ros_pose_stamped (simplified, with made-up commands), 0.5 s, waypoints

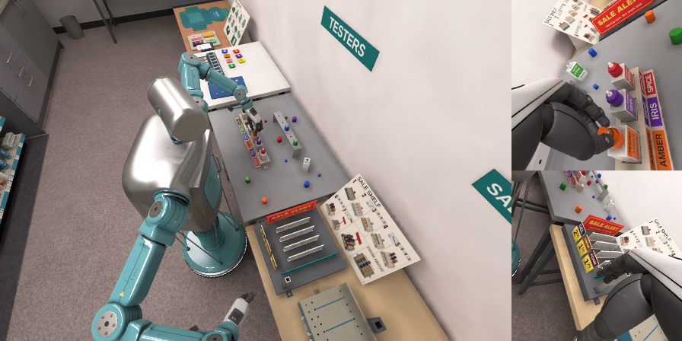R 280 -484 188, 0 0 -100, 51 86 0, 96, tips 15 -12 123, 21 106 124, 4 106 125. L 296 425 121, 0 0 -100, -80 60 0, 9, tips 18 -35 124, 24 -59 126, 6 -58 124. Base. Camera 355 -535 1114, -4 56 -83, 100 4 -2
right_pose: {position: {x: 0.2798, y: -0.4840, z: 0.1878}, orientation: {x: 0.262, y: 0.965, z: -0.001, w: 0.000}}
right_gripper: {position: 0.0960}
right_thumb: {thumb_x: 0.0150, thumb_y: -0.0120, thumb_z: 0.1231}
right_index: {index_x: 0.0212, index_y: 0.1056, index_z: 0.1243}
right_middle: {middle_x: 0.0040, middle_y: 0.1063, middle_z: 0.1253}
left_pose: {position: {x: 0.2961, y: 0.4246, z: 0.1210}, orientation: {x: 0.446, y: -0.895, z: 0.000, w: 0.002}}
left_gripper: {position: 0.0090}
left_thumb: {thumb_x: 0.0177, thumb_y: -0.0350, thumb_z: 0.1240}
left_index: {index_x: 0.0242, index_y: -0.0595, index_z: 0.1257}
left_middle: {middle_x: 0.0056, middle_y: -0.0585, middle_z: 0.1243}
base: {forward: 0.0000, left: 0.0000, turn_left: 0.000}

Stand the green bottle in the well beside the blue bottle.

right_pose: {position: {x: 0.2799, y: -0.4840, z: 0.1880}, orientation: {x: 0.262, y: 0.965, z: 0.000, w: 0.000}}
left_pose: {position: {x: 0.2961, y: 0.4244, z: 0.1207}, orientation: {x: 0.446, y: -0.895, z: 0.000, w: 0.002}}
left_gripper: {position: 0.0453}
left_thumb: {thumb_x: 0.0155, thumb_y: -0.0161, thumb_z: 0.1240}
left_index: {index_x: 0.0242, index_y: -0.0764, index_z: 0.1256}
left_middle: {middle_x: 0.0057, middle_y: -0.0771, middle_z: 0.1253}
base: {forward: -0.0002, left: 0.0002, turn_left: 0.000}
